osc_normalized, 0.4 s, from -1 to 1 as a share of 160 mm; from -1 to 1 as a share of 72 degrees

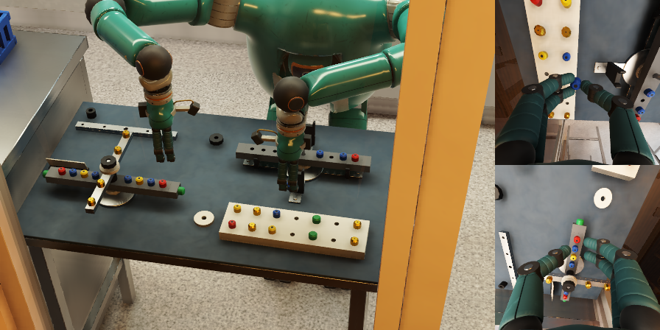R 547 -265 153, 0 1 -100, 98 22 0, 19, tips 0 -19 146, 12 17 147, -12 17 147. L 558 15 110, 1 0 -100, -100 3 -1, 7, tips 0 13 145, 12 -12 146, -12 -11 146. Base. Camera 1830 212 1303, -73 -17 -66, -19 98 -4

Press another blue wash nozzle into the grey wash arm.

[0.000, 0.000, 0.000, 0.000, 0.000, 0.000, 0.70, 0.000, 0.000, 0.000, 0.000, 0.000, 0.000, 0.000, 0.000, 0.000, -0.541, -0.109, 0.010, 0.000, -0.004, 0.006, 1.00, 0.000, -0.022, -0.005, 0.000, 0.015, -0.004, 0.000, 0.013, -0.008, 0.000, 0.000, 0.000]
